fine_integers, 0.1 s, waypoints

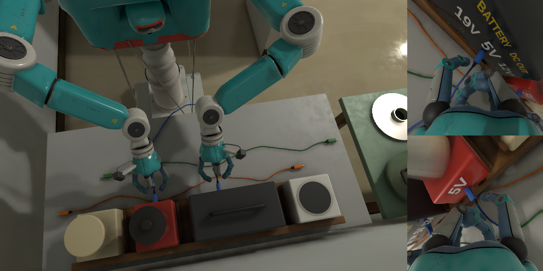R 617 -46 71, 66 2 -75, -75 0 -66, 0, tips 0 15 98, 21 0 124, 0 -15 76, -22 0 124. L 614 144 76, 66 2 -75, 75 4 66, 0, tips 0 -15 99, 21 0 123, 0 16 75, -22 0 123. Base. Camera 744 79 840, -33 6 -94, 16 99 1
61718,-4629,7124,-17960,17898,-6671,0,0,1517,9769,2127,0,12352,0,-1516,7600,-2152,0,12358,61353,14358,7615,17615,18419,6837,0,0,-1487,9885,2126,0,12287,0,1576,7517,-2169,0,12310,0,0,0

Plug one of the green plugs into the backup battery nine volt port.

57534,-5501,11095,-16838,19257,-7192,0,0,2345,8445,2101,0,12362,0,-1713,7921,-2247,0,12376,56912,18946,11461,15855,20401,7596,44,0,-2313,8374,2139,0,12284,0,1720,7980,-2183,0,12244,-13,6,-9
